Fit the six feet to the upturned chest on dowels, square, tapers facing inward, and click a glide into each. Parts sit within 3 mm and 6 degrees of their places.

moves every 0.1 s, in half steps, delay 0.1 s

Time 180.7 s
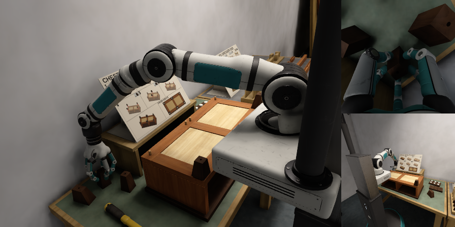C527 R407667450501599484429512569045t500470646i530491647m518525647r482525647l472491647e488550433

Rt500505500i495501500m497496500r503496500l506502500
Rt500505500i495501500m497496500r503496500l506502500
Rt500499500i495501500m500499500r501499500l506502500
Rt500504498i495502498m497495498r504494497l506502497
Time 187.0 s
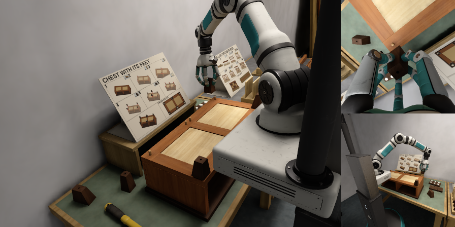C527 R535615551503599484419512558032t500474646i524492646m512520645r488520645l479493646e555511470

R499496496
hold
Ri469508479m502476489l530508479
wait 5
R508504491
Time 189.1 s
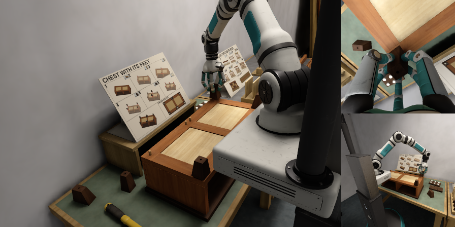C527 R541622545502599485419510558032t500474646i524492646m512520645r488520646l479493646e557508468

Ri470507480l530507480
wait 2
R500512497t500534476i460511467m494468481r506467480l540510467
R500524497t500537473i457512462m492465477r509465476l543511462
R500530497t500536474m491465476l543512461
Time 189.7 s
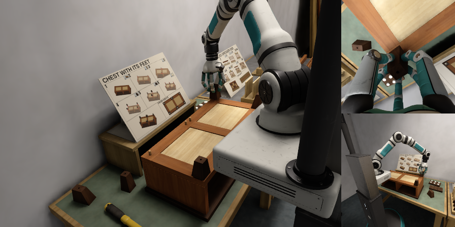C527 R541623545502599485419510558032t500474646i524492646m512519645r488520645l479493646e557509469

R500530497t500533477i457512462r508464476
R500530497m492464476
R500528497t500532479i460513467m478467468r522466467l540513465
R500528497
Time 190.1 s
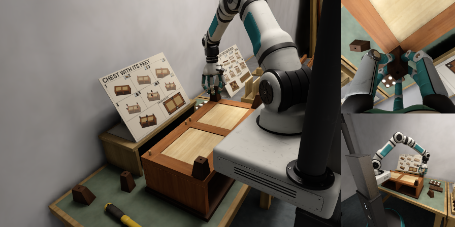C527 R541625545501599486419509558031t500474645i524492645m511519645r489519645l479493646e557510470

R500526497
R499516498
R499506498
R499500498
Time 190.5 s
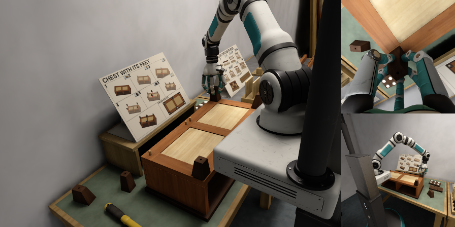C527 R541625545502599485419510558030t500475645i524493645m509520644r493520644l479494646e557510470

R500494500
hold
hold
hold
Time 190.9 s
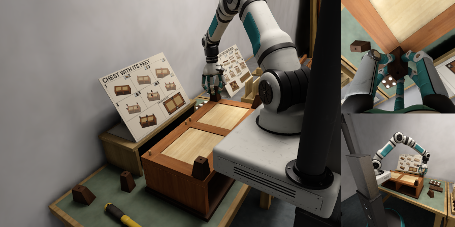C527 R541625545502599485419511558030t500475645i524493645m509520644r494520644l479494646e557510470

Rt500517492i477507487m489480487r510480487l524507486
Rt500499500i499500500m500499500r500499500l501500500
Ri501500500m500501500r499500500l499500500
Rm501501500r499501500
Rt500500499l500500499
Ri500500499m501501499r499501499l500500499
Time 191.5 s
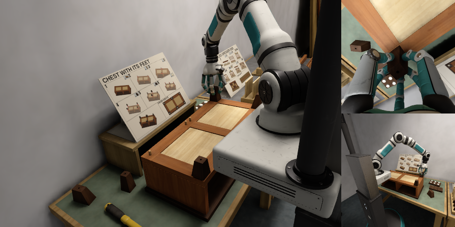C527 R541625545502599485419510558035t500471645i527492646m510522644r493522644l476493646e557510470

Rt500498499i502499499m502502500r498502500l498499499
hold
R500498497t500498500
Rm503502501r497502501l498499501
R500490497t500499501i501499501m505502501r493503501l495498501
R500476497i502499501m506502501r492502502
